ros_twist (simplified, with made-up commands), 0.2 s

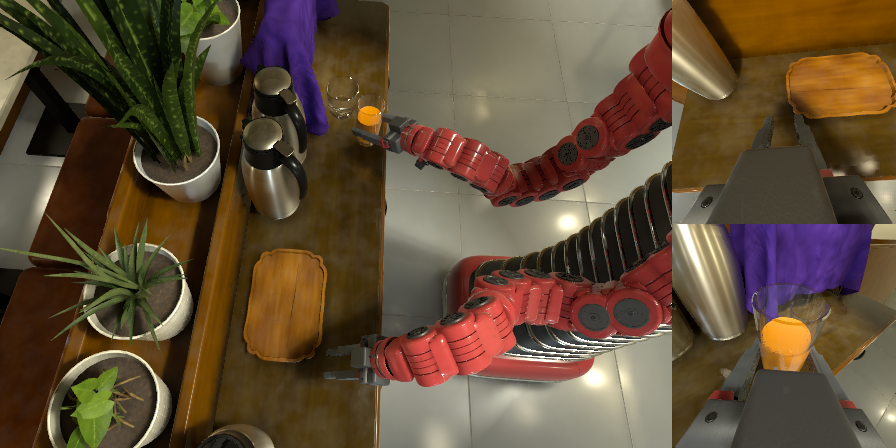R 659 -243 101, 71 -57 -42, -62 -78 0, 59. L 702 339 104, 64 0 -77, 0 -100 0, 30. Camera 698 458 1002, 2 -42 -91, -100 -7 1

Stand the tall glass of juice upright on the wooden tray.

right_twist: {linear: {x: 0.035, y: 0.168, z: -0.004}, angular: {x: 0.03, y: -0.04, z: 0.26}}
right_gripper: {position: 0.049}
left_twist: {linear: {x: 0.000, y: 0.000, z: 0.000}, angular: {x: 0.00, y: 0.00, z: 0.00}}
left_gripper: {position: 0.030}
